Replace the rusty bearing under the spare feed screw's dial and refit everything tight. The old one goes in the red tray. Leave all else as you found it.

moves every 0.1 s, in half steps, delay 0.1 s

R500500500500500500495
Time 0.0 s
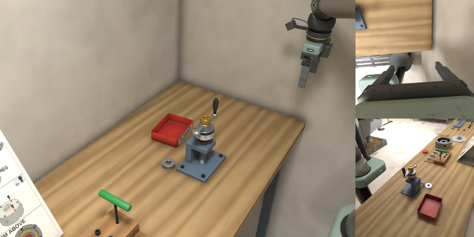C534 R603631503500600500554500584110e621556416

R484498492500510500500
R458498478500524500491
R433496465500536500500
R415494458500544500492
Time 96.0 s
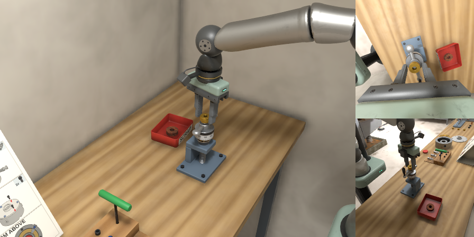C534 R521643462500600500422500563040e599562422

R500500500502388499500
R500500500500388500500
R500500500500392500500
R500500500500410500500
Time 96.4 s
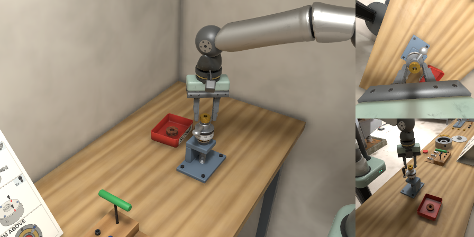C534 R521643462500600500402500483040e601562425

R500500500500432500460
R501500502500462500500
R500500500
hold
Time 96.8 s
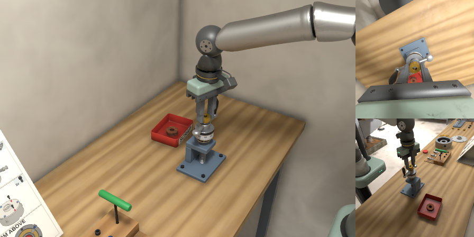C534 R521643462500600500423500436029e602562426

R500500500500504500500
R500500500500526500500
R500500500500554500500
R500500500500582500500
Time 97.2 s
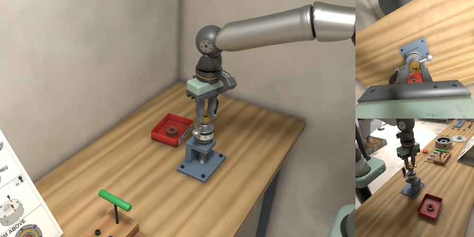C534 R521643462500600500419500442029e601562426

R500500500500602500500
R500500500500610500500
R500500500500612500500
R500500500500612500500
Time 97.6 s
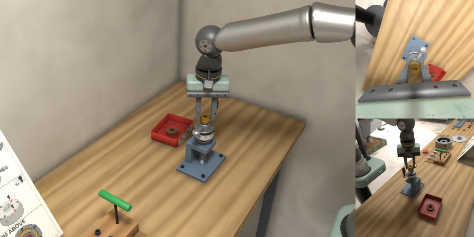C534 R521643462500600500400500509029e600562424

R500500500500612500500
R500500500501614502500
R500500500501612502500
R500500500500612500500
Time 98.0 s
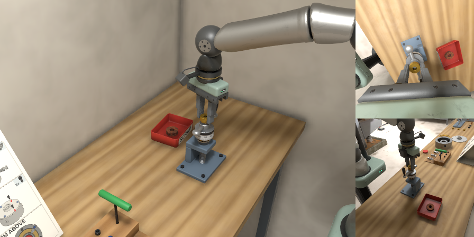C534 R521643462500600500442500581029e599562422

R500500500500612500500
R500500500501612502500
R500500500500612500500
R500500500500614500500
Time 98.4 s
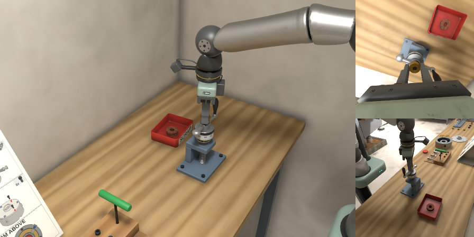C534 R521643462500600500523500597029e598562419

R500500500500614500500
R500500500500612500500
R500500500500612500500
R500500500500612500500
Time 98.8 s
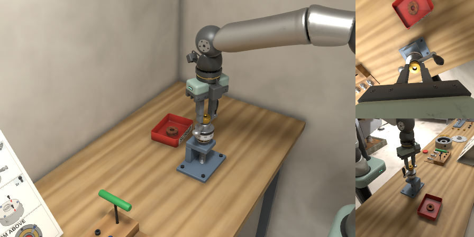C534 R521643462500600500588500547029e596562417

R500500500500612500500
R500500500500612500500
R500500500500612500500
R500500500500614500500
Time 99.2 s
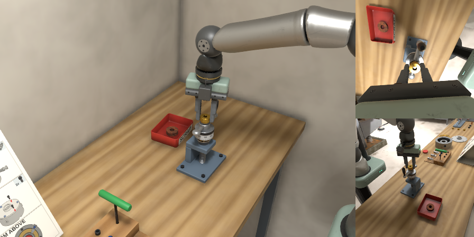C534 R521644462500600500593500465029e595562415

R500500500500612500500e489502483
R500500500500612500500
R500500500500608500500
R500500500500590500500
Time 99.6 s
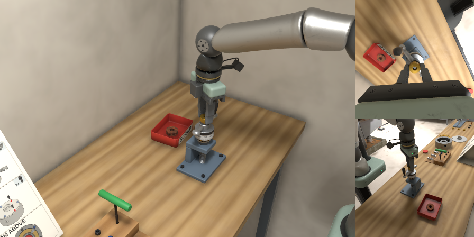C534 R521644462500600500534500406029e593562412

R500500500500568500500
R500500500500538500500
hold
R500500500500502500500
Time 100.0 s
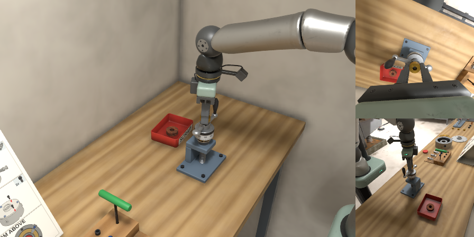C534 R521644462500600500483500401029e592562410

hold
R500500500500500500510
hold
hold
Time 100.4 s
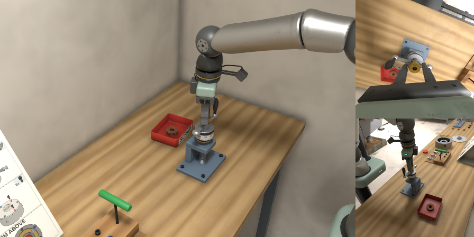C534 R521644462500600500483500402039e592562410

hold
R500500500500496500500
R500500500500474500500
R500500500500446500500
R500500500500418500500
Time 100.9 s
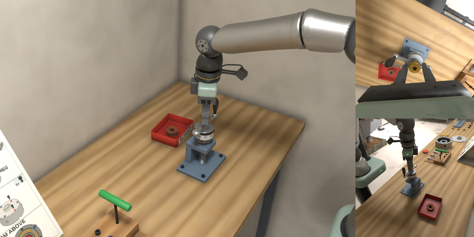C534 R521644462500600500497500400039e592562410

R500500500500398500500
R500500500500390500500
R500500500500388500500
R501500502500388500500
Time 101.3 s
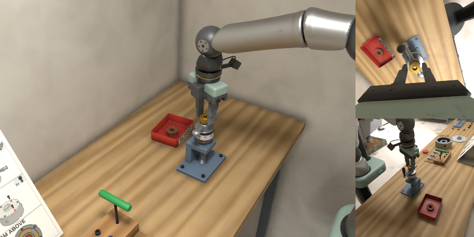C534 R521644462500600500567500425039e594562413

R500500500500388500500
R500500500500388500500
R500500500500388500500
R500500500500388500500
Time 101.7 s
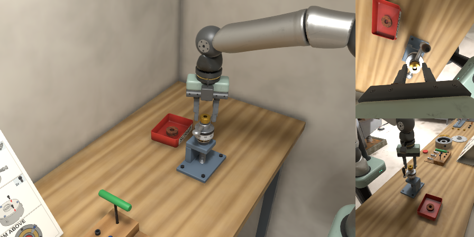C534 R521644462500600500600500501039e595562415

R500500500500388500500
R500500500500388500500
R500500500500388500500
R500500500500388500500
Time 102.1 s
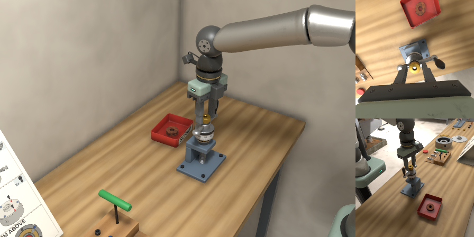C534 R521644462500600500565500576039e597562417

R500500500502388499500
R500500500502386499500
R500500500499388498500
R500500500499388498500
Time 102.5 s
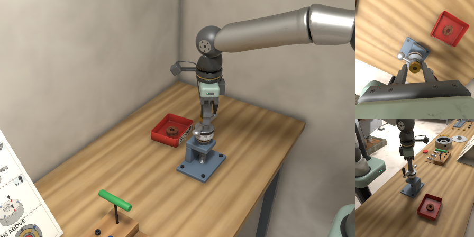C534 R521644462500600500485500599039e598562419

R500500500500388500500
R500500500500388500500
R500500500500388500500
R500500500500388500500
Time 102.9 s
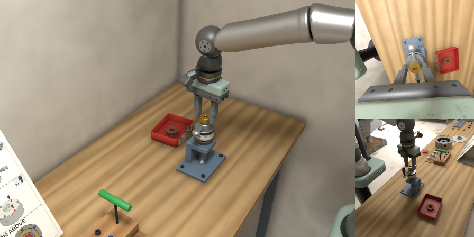C534 R521644462500600500416500554039e599562422

R500500500500388500500
R500500500500388500500
R500500500500390500500
R500500500500408500500
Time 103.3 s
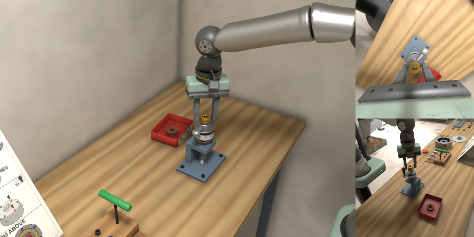C534 R521644462500600500404500473039e600562424

R500500500500432500461
R500500500500464500500
R500500500500488500500
hold
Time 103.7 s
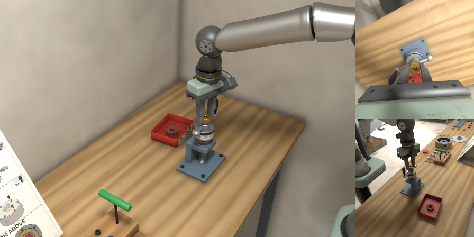C534 R521644462500600500424500436028e601562426

R500500500500506500500
R500500500500528500500
R500500500500554500500
R500500500500580500500
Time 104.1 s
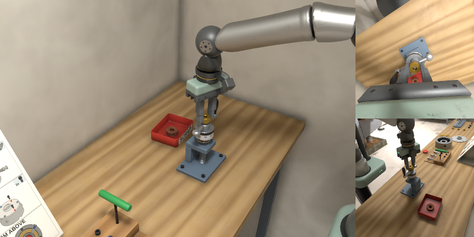C534 R521644462500600500415500447028e601562426

R500500500500602500500
R500500500500610500500
R500500500500612500500
R500500500500612500500
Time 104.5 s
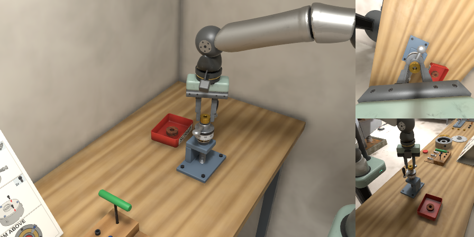C534 R521644462500600500402500520028e600562424

R500500500500612500500
R500500500500612500500
R500500500500614500500
R500500500501612502500
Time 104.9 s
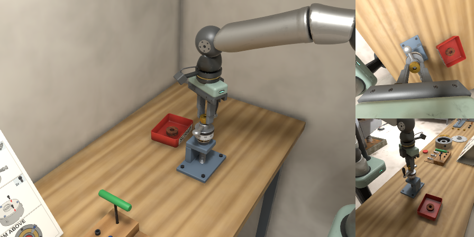C534 R521644462500600500451500587028e598562421

R500500500501612502500
R500500500500612500500
R500500500500612500500
R500500500500612500500
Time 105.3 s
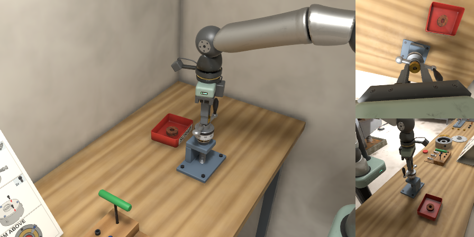C534 R521644462500600500533500594028e597562419

R500500500500614500500
R500500500500614500500
R500500500500612500500
R500500500500612500500
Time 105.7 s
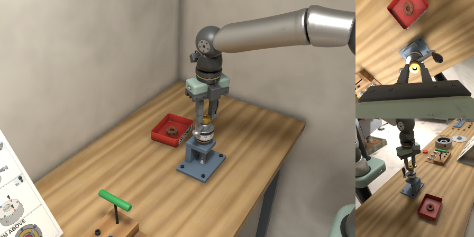C534 R521644462500600500593500537028e596562417

R500500500500612500500
R500500500500612500500
R500500500500612500500
R500500500500612500500
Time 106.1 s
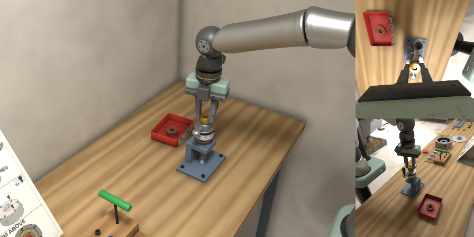C534 R521644462500600500589500454028e595562415

R500500500500612500500
R500500500500614500500
R500500500500608500500
R500500500500590500500
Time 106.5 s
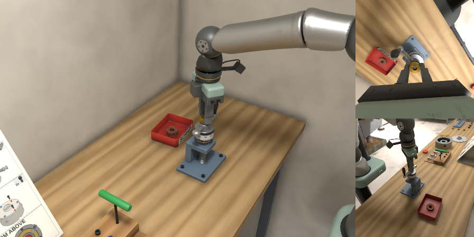C534 R521644462500600500525500403028e593562412

R500500500500568500500
R500500500500538500500
hold
R500500500500502500500
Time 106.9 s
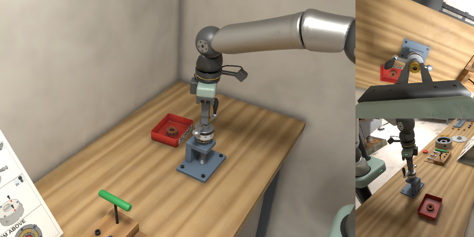C534 R521644462500600500483500401028e592562411

hold
R500500500500500500511
hold
hold
hold
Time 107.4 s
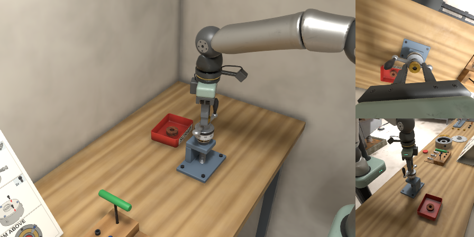C534 R521644462500600500483500402039e592562411

R500500500500496500500
R500500500500474500500
R500500500500446500500
R500500500500418500500
R500500500500398500500
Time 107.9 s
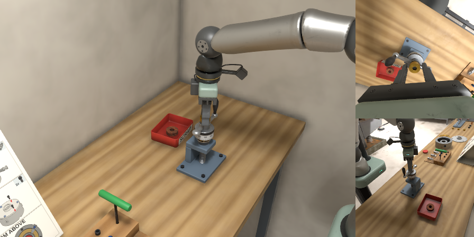C534 R521644462500600500503500400039e593562411

R501500502500390500500
R501500502500388500500
R500500500500388500500
R499500498500388500500
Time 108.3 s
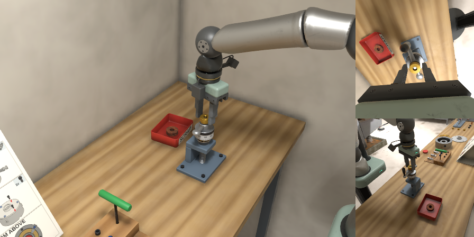C534 R521644463500600500574500433039e594562414

R500500500500388500500
R500500500500388500500
R500500500500388500500
R500500500500388500500
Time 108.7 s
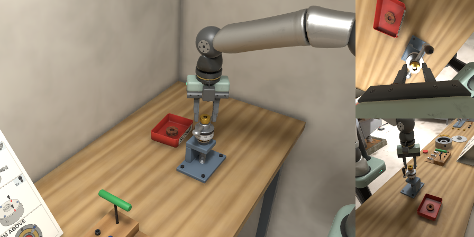C534 R521644462500600500599500512039e596562416

R500500500499388498500
R500500500499388498500
R500500500500388500500
R500500500500388500500
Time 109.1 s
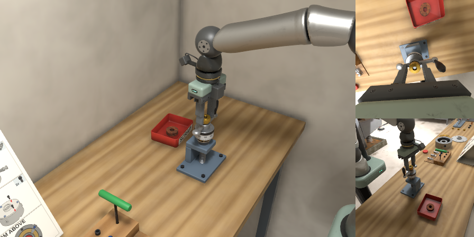C534 R521644462500600500557500582039e597562418

R500500500500388500500
R500502500500388500500
R500500500500388500500
R500500500500388500500
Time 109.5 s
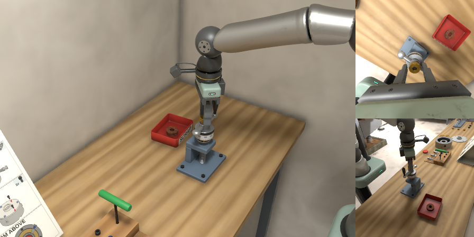C534 R521644462500600500475500597039e598562421

R500500500500386500500
R500500500500388500500
R500500500500388500500
R500500500500388500500
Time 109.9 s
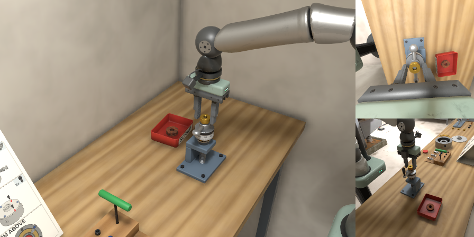C534 R521644462500600500411500545039e599562423

R500500500500388500500
R500500500500392500500
R500500500500410500500
R500500500500432500461
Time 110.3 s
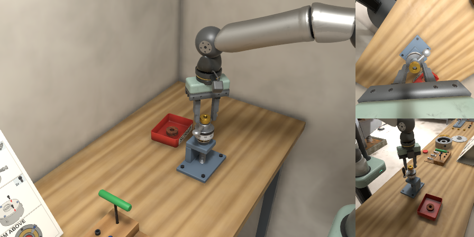C534 R521644462500600500407500463039e601562425

R500500500500462500500
R500500500500488500500
hold
R500500500500504500500
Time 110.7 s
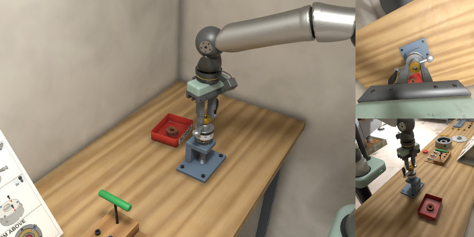C534 R521644462500600500424500436029e601562426

R500500500500526500500
R500500500500554500500
R500500500500582500500
R500500500500602500500
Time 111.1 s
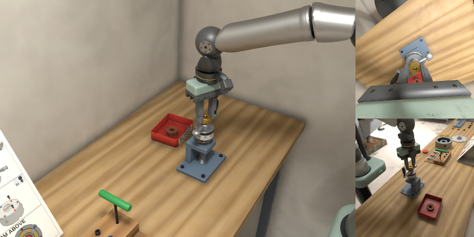C534 R521644462500600500412500452029e601562426

R500500500500610500500
R500500500500612500500
R500500500500612500500
R500500500500612500500
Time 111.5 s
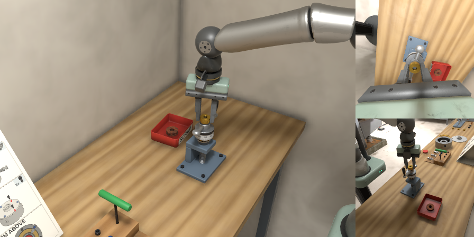C534 R521644462500600500405500530029e600562423

R500500500500612500500
R500500500500612500500
R500500500500612500500
R500500500500614500500
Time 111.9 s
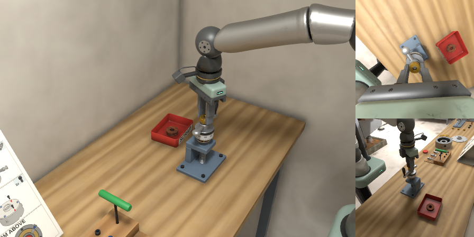C534 R521644462500600500460500592029e598562421

R500500500500614500500
R500500500500612500500
R500500500500612500500
R500500500502612499500
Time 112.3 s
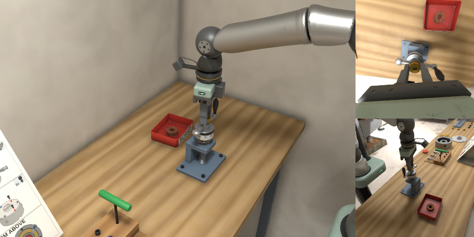C534 R521644462500600500543500590029e597562419

R500500500502612499500
R500500500500612500500
R500500500500612500500
R500500500500612500500
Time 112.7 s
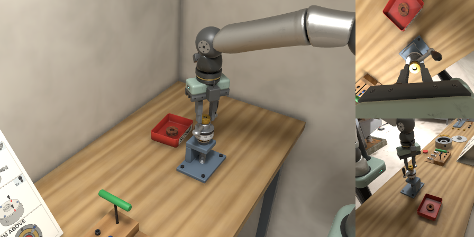C534 R521644462500600500596500527029e596562417

R500500500500612500500
R500500500500612500500
R500500500500614500500
R500500500500614500500
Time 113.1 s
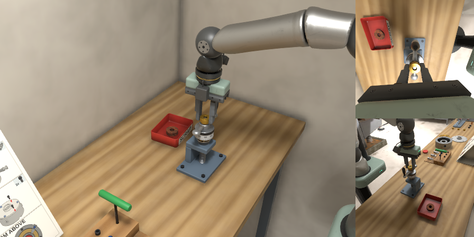C534 R521644462500600500584500446029e594562414

R500500500500612500500
R500500500500608500500
R500500500500592500500
R500500500500568500500
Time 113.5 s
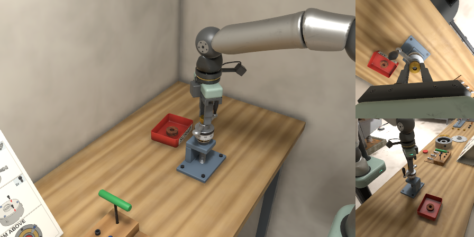C534 R521644462500600500515500401029e593562412

R500500500500536500500
R500500500500512500500
hold
hold
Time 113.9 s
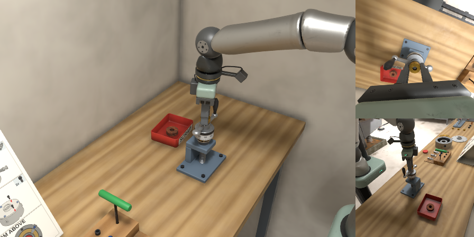C534 R521644462500600500483500402029e592562411

R500500500500500500510
hold
hold
hold
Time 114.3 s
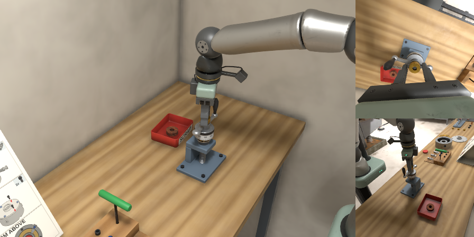C534 R521644462500600500482500402039e592562411

R500500500500486500500
R500500500500460500500
R501500502500432500500
R500500500500408500500
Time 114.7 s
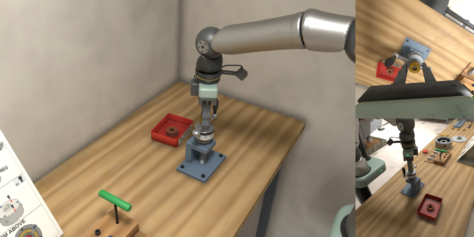C534 R521644462500600500503500400039e592562411

R500500500500394500500
R500500500500390500500
R500500500500390500500
R500500500500388500500
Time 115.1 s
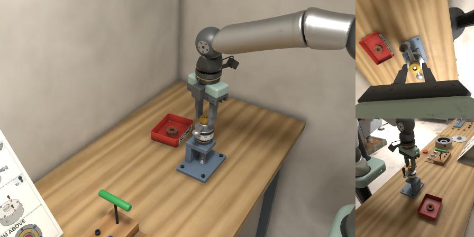C534 R521644462500600500574500432039e594562414

R500500500500388500500
R500500500500390500500
R500500500500390500500
R500500500499388498500
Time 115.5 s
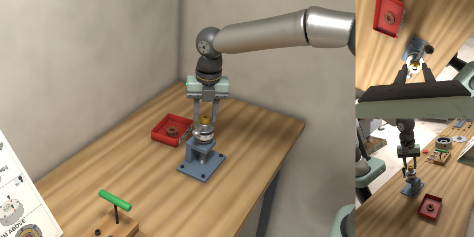C534 R521644462500600500600500510039e596562416

R500500500499388498500
R500500500500388500500
R501500502500388500500
R500500500500390500500
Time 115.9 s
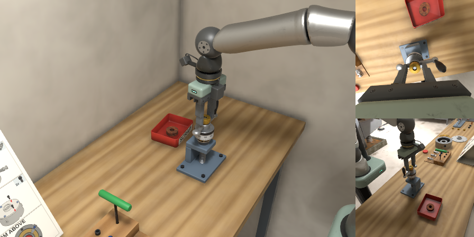C534 R521644462500600500558500581039e597562418

R500500500500390500500
R500500500500388500500
R500500500500388500500
R500500500500388500500
